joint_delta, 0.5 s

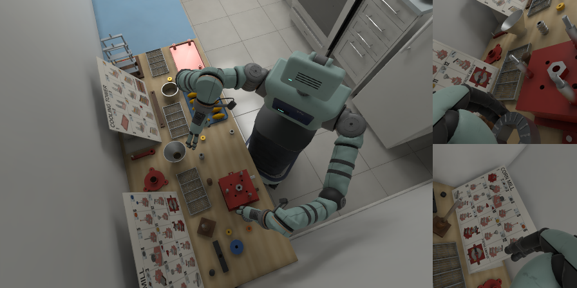R joints 106 67 -32 101 141 -150 113, 518 -218 358, 0 0 -100, 100 0 0, 81, tips 13 -10 103, 18 89 104, 3 90 105. L joints 82 33 -25 75 113 -110 9, 620 65 135, -1 0 -100, -29 96 1, 50, tips 13 -8 104, 19 -70 105, 4 -71 105. Torso joints 147. Base. Camera 743 21 1047, -31 -24 -92, -55 83 -3

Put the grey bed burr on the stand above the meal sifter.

Rt500500500 L579450462504543484550485t501478497i499514498m500509498 B500500500
